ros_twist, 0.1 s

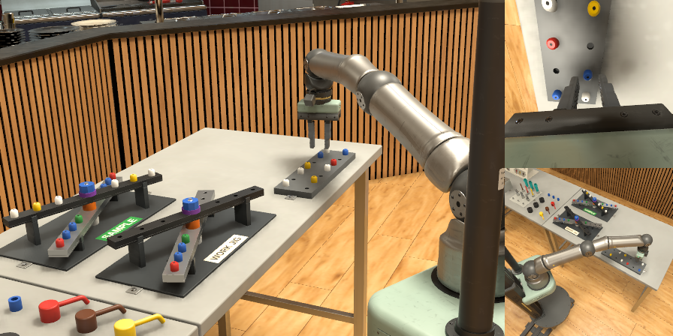R 732 -218 855, 0 0 -100, 79 61 0, 30. Base. Camera -646 965 1422, 78 -54 -33, -58 -81 -4

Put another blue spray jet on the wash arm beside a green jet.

twist: {linear: {x: -0.004, y: -0.004, z: -0.030}, angular: {x: 0.00, y: 0.00, z: 0.00}}
gripper: {position: 0.030}
cmd_vel: {linear: {x: 0.000, y: 0.000}, angular: {z: 0.00}}
